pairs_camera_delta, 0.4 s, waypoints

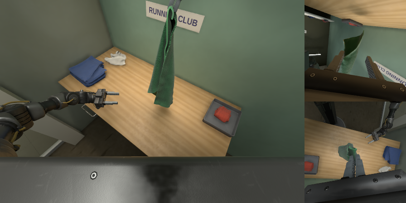R 58 -259 299, -34 64 69, -93 -35 -13, 4. L -228 -21 705, 100 2 9, -3 -84 54, 59. Base. Head 0 57. Camera 1624, 0 -54 -84

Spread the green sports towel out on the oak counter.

R: position x=+0 y=+0 z=+0 rotation rx=+0.1 ry=-0.1 rz=-0.1 grip=-3 | L: position x=+7 y=+2 z=-7 rotation rx=+0.0 ry=+0.4 rz=+0.1 | base forward=+0 left=+0 turn_left=+0.0
